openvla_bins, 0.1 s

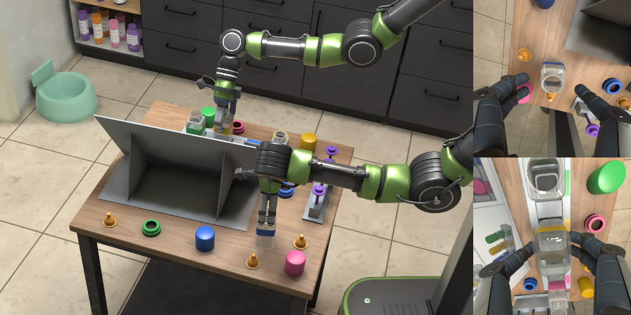R -37 -102 1860, -4 72 69, 31 -65 70, 42, tips 0 -29 144, 12 30 146, -12 30 146. L 76 125 1599, -4 74 68, 10 -67 74, 68, tips 0 43 145, 12 -42 147, -12 -42 147. Base. Camera 1299, 4 -74 -68

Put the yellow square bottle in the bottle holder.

128 128 129 128 128 128 55 128 128 128 128 128 128 128 128 128 128 129 130 128 128 128 139 128 128 128 128 128 128 128 128 128 128 128 128
